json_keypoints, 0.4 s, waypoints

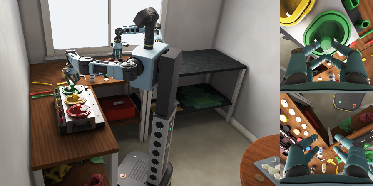R 418 -282 278, 0 0 -100, -21 98 0, 40, tips 19 -28 131, 19 28 131, -19 28 131, -19 -28 131. L 594 77 160, 0 0 -100, 100 7 0, 24, tips 19 19 130, 19 -21 131, -19 -5 125, -19 5 125. Base. Camera -447 1372 1013, 32 -81 -49, -92 -40 6
{"right": {"points": [417.8, -282.2, 398.5, 424.0, -311.8, 278.5, 411.4, -252.7, 278.4], "thumb": [18.9, -28.4, 131.4], "index": [18.6, 28.3, 131.2], "middle": [-18.6, 27.9, 130.9], "ring": [-18.6, -27.8, 130.9]}, "left": {"points": [594.5, 76.6, 280.2, 615.9, 78.3, 160.1, 572.1, 75.3, 160.3], "thumb": [18.8, 18.9, 129.7], "index": [18.6, -21.2, 130.5], "middle": [-18.6, -4.7, 125.1], "ring": [-18.6, 4.6, 125.1]}, "base": [0.0, 0.0, 0.000]}

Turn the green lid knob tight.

{"right": {"points": [418.0, -281.6, 398.5, 424.2, -311.3, 278.6, 411.7, -252.4, 278.5], "thumb": [19.0, -28.3, 131.4], "index": [18.6, 28.5, 131.4], "middle": [-18.6, 28.1, 130.7], "ring": [-18.6, -28.2, 131.0]}, "left": {"points": [576.2, 85.6, 277.6, 583.6, 73.6, 157.6, 568.6, 98.7, 157.7], "thumb": [18.0, -15.1, 110.7], "index": [18.6, 28.9, 92.5], "middle": [-18.6, 26.4, 99.1], "ring": [-18.6, -26.4, 99.1]}, "base": [-0.1, 0.0, 0.000]}
